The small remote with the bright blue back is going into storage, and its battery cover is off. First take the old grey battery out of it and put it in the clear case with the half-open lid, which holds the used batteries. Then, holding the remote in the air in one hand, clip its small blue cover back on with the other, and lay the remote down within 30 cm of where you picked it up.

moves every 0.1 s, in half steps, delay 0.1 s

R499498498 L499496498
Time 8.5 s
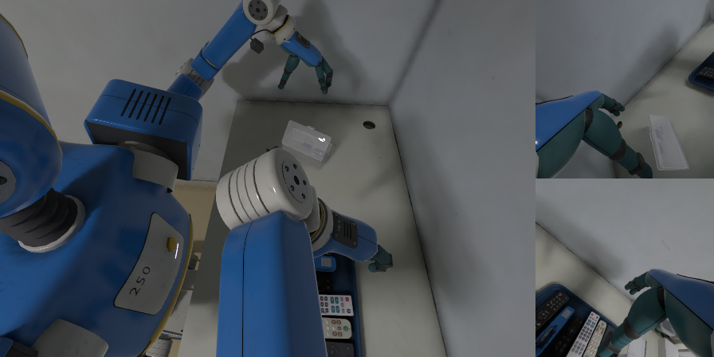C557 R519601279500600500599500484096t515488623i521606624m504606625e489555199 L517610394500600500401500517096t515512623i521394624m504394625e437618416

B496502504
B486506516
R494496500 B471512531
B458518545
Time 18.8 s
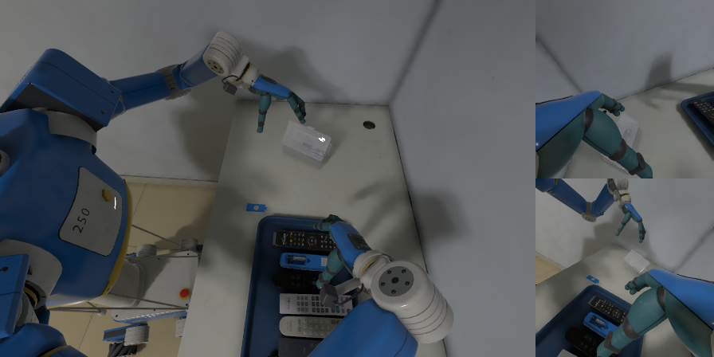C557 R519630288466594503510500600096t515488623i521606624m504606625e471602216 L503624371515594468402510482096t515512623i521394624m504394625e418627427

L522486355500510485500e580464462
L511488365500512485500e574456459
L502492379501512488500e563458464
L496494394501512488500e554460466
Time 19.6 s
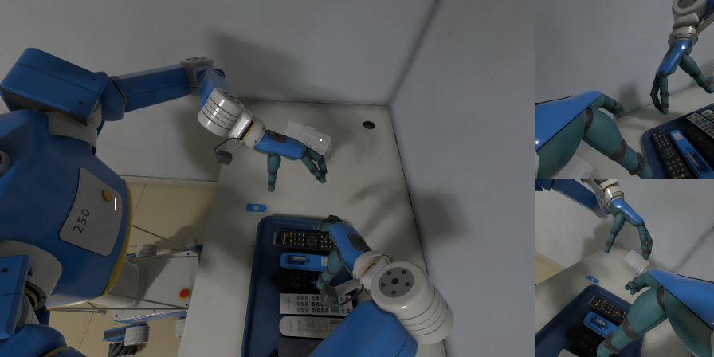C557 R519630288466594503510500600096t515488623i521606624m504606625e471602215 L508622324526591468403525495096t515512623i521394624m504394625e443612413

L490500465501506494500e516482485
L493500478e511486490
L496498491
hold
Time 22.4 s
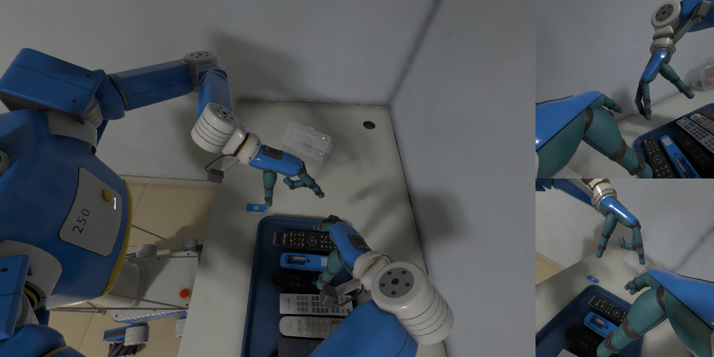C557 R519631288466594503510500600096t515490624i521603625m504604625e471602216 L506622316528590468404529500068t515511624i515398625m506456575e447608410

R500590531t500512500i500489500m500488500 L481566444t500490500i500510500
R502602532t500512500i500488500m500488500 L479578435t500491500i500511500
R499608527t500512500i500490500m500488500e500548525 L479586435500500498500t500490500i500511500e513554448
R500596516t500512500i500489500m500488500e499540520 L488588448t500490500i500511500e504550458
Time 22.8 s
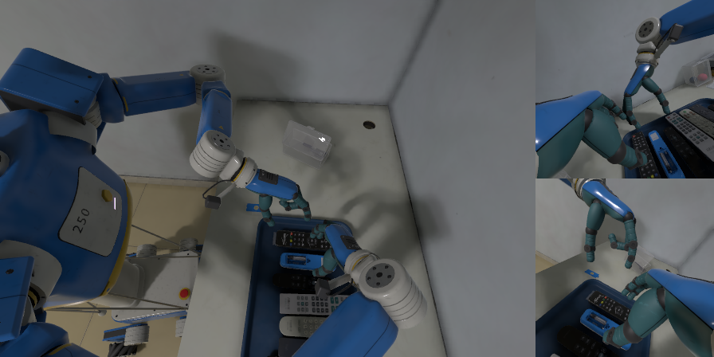C557 R519646293465594503510500600066t515506624i521586626m504588625e471610219 L503634307528591468404529500044t515496625i515417626m506456575e450616403

R498574510t500506500i500497500m500498500 L502592468t500491500i500512500e494548474
R497548503500500498500t500501500i500497500m500497500 L510584486t500491500i500513500e487546486
R498522501t500502500i500497500m500497500 L513568497t500491500i500506500e487534495
Rt500509499i500492499m500495499 L508542500t500490499i500505499
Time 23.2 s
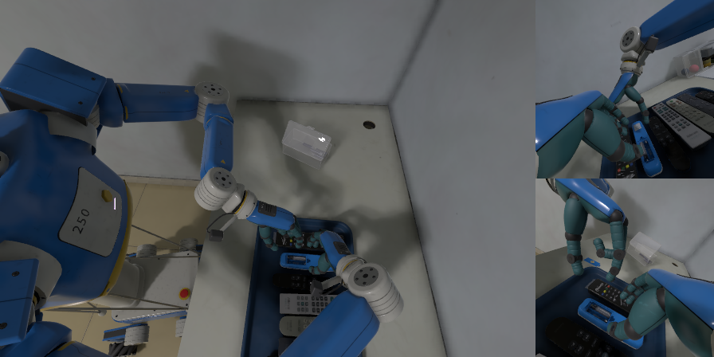C557 R519662296466594503509500600048t515516624i521578626m504580625e470616222 L503651299528591468405530500026t515485625i515431626m506457574e450625397

Rt500502500i500498500m500497500 L504518501t500488499
Rt500507499i500495499m500497499 Lt500495499i501509498m500500499
Rt500498500i500502500m500500501 Lt500498500i500501500m500500499
Rt500498500i500502500 Lt500499500i500499500m500499500
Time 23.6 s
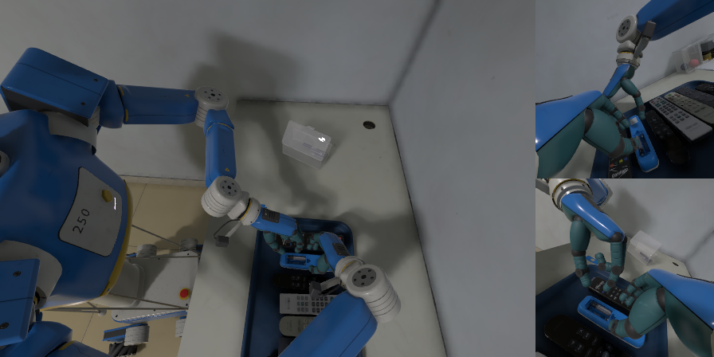C557 R519663296466594504509500600039t515520624i521573625m504575625e470616222 L505657299528590468405530500011t515473624i516437625m506457574e449628396

Rm500501500 Lt501488497i501508497m500500499
R498496501 Lt500498500i499499500m500500501
R497496503 Lt500495499i500504499m500501500
Lt499503501i499494502m500500501
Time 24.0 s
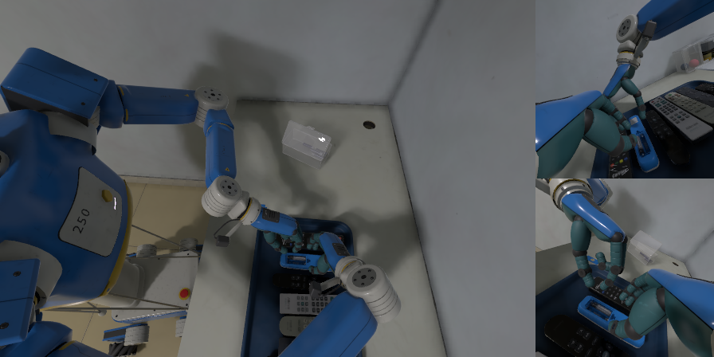C557 R519663296466594503509500600041t515519624i521575625m504575625e470616222 L505657299528590468405530500003t516467623i516442623m506456574e449628396

R497496503 Lt500496499i500503499m500500499
Lt499502501i499496501m500499500
Lt500502501m499500500
R498496501 Lm500500501
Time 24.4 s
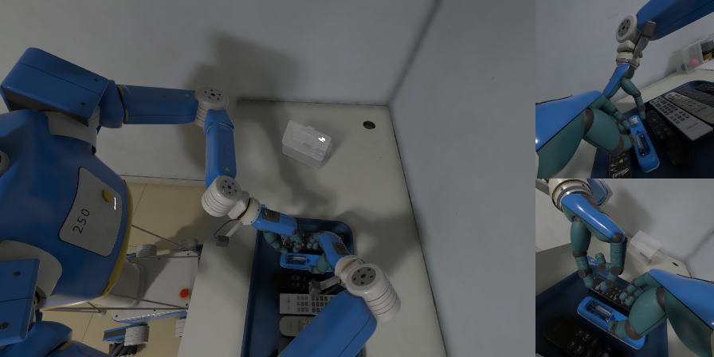C557 R519663296466594503509500600042t515519624i521575625m504575625e470616222 L505657299528590468405530500004t515467623i516440624m506456574e449628396

R498498501 L498498500
R498508500 L498502500
R499522496 L500506498
R497528495 L503512497
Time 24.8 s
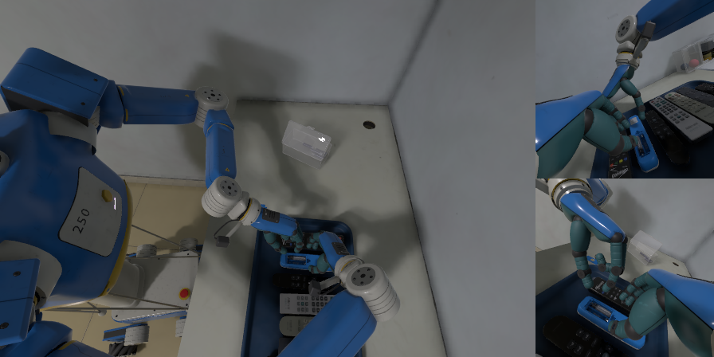C557 R519664296466594503509500600042t515519624i521575625m504575625e470617222 L505657299528590468405530500008t515470624i515437625m506456575e449628396

R499526498 L505514495
R498518500 L505516495
R497514497 L505514495
R497510495 L505516495
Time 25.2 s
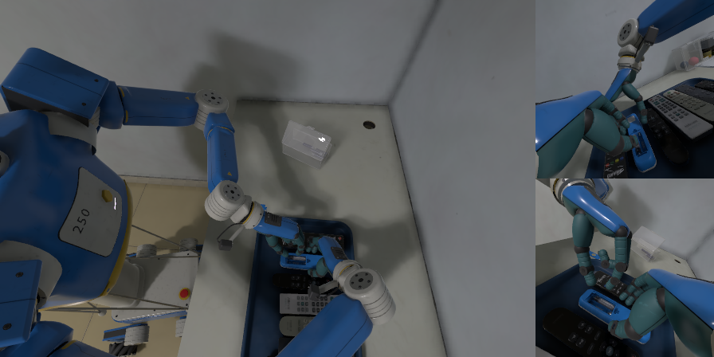C557 R519669295466594503509500600042t515519624i521575625m504575625e470619222 L506661298528590468405530500009t515470624i515437625m506456575e448629395

R498508493 L503516495
R498506491 L503514495
R496506491 L503510497
R497506489
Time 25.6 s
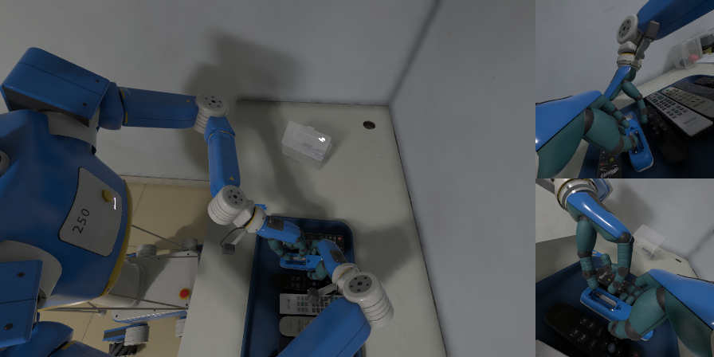C557 R519671294466594504509500600042t515519624i521575625m504576625e469620222 L507664297528590468405530500009t515470624i515437625m506456575e448631394

R496504491 L500500500
R498506493
R497508497m500499501
R498508500
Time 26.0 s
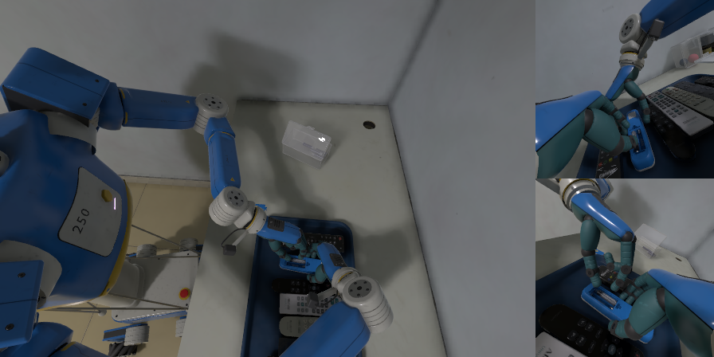C557 R519672292466594504510499600041t515519624i521576625m504575625e468621221 L508665297528590468405530500009t515470624i515437625m506456575e448632393

R498508500
Ri500499500
Rt499499501
Rt499498501
hold
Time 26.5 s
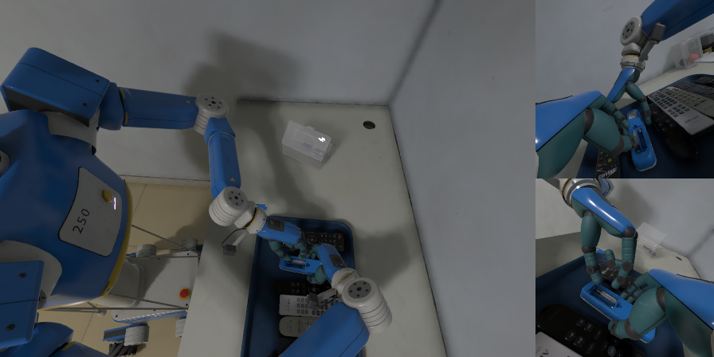C557 R519673292466594504510500600041t515519625i521575625m504575626e468621221 L508665297528590468405530500009t515470624i515437625m506456575e448632393

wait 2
Rm499501499
R498500500t500499499
hold
Rm500501500
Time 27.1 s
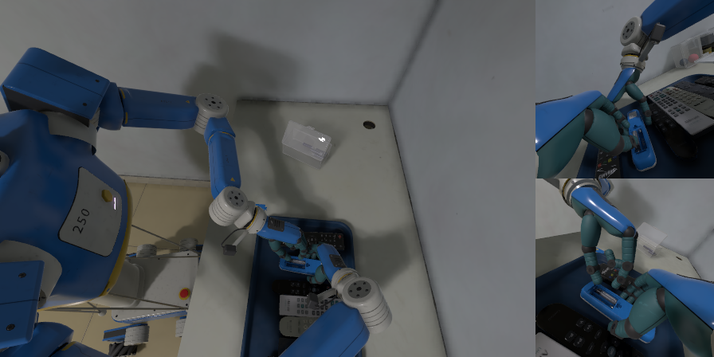C557 R519673292466594503509500600042t515518625i521575625m504575625e468621221 L508665297528590468405530500009t515470624i515437625m506456575e448632393

Rt500499500
L498498500
hold
Rt500510500m500490501
Rt500511500m500489500
Rt500511500m500488500
Rt500504499i500496500m501499499
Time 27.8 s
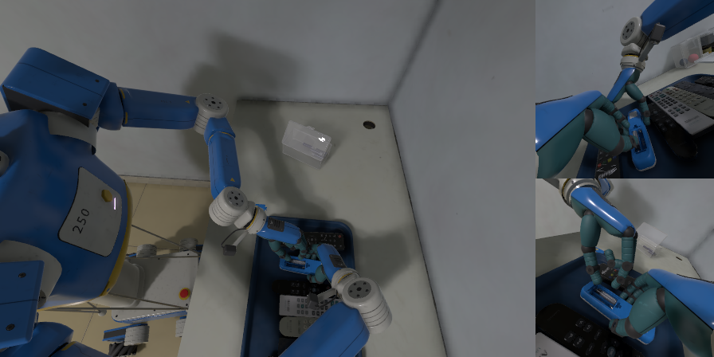C557 R519673292466594504510499600036t515522625i521575625m504571626e468621221 L508665297528590468405530500009t515470624i515437625m506456575e448632393

Rt501517495i500488498m501495497
Rt502529490i499481495m501491495
Rt503532488i499480494m500488496
Rt503533488i499478494m500486496
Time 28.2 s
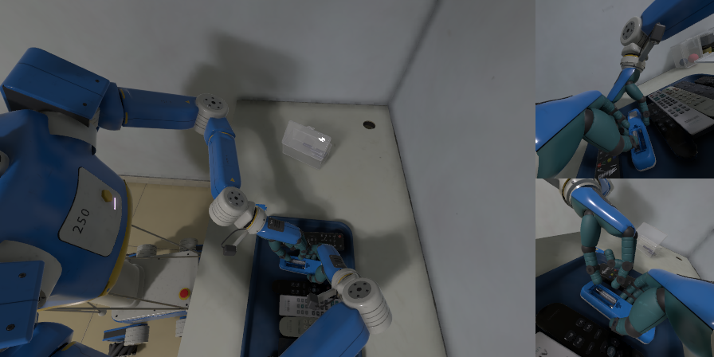C557 R519674292466594504510499600033t516524624i521573625m504572625e468621221 L508665296528590468405530500009t515470624i515437625m506456575e448632393

hold
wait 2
L498498501500502500500
L498502501500506500500
L500506502500510500500
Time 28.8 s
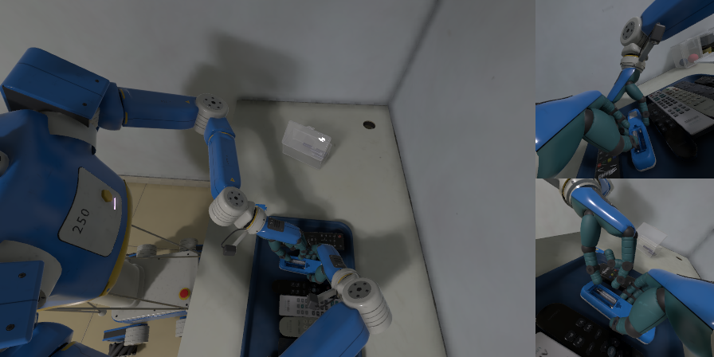C557 R519673292466594504509500600033t516524624i521572625m504571625e468621221 L508665296528590468405530500009t515470624i515437625m506456575e448632393

L500510500500514500500
L500510500500514500500
L498510500
L498512501
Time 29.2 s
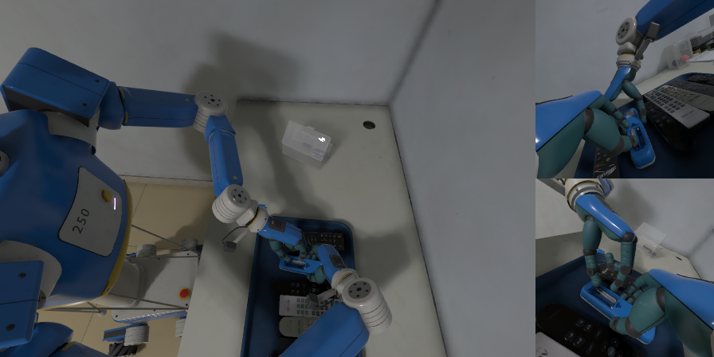C557 R519673292466594504509500600033t516524624i521572625m504571625e468621221 L508667296526590466405530507009t515470624i515437625m506456575e447631395

L498512501e500500500
L498510500
L498496501
L498494501
